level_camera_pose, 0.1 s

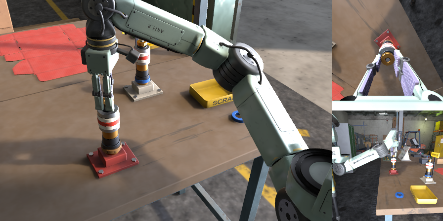R -136 475 707, 0 100 0, -14 0 -99, 32. Camera 687, 1 58 81, 100 -2 0
R466619427500600500486500401032

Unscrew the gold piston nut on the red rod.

R466619427500600500465500407042
